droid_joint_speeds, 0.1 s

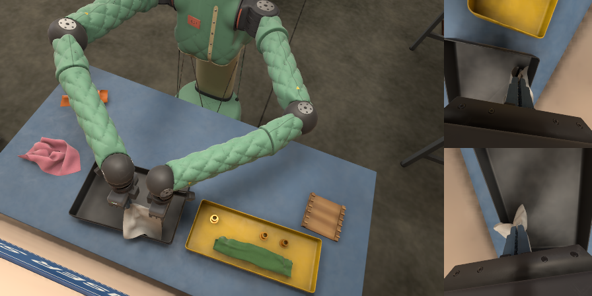R joints 103 10 -105 64 -82 76 137, 994 67 139, 21 2 -98, -97 -9 -21, 3. L joints 97 33 -92 78 85 -84 -39, 981 193 138, 22 2 -98, 97 10 22, 3. Torso joints 545. Base. Camera 1150 373 1089, -45 -8 -89, -35 93 9

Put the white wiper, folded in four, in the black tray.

[0.05, 0.10, -0.07, 0.32, -0.16, -0.13, 0.25, 0.96, -0.02, 0.11, -0.01, 0.26, -0.14, 0.11, 0.17, 0.95, 0.000, 0.000, 0.000, 0.00]
